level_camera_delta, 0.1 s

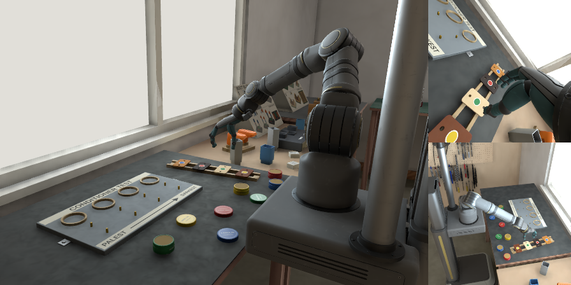R 40 347 1152, 0 100 0, -94 0 34, 56, tips 13 5 105, 18 73 106, 3 74 105. Base. Camera 453, 1 28 96, 100 -2 0

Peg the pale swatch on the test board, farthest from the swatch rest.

R500537501500500500501t500500500i500500500m500499500 B500500500
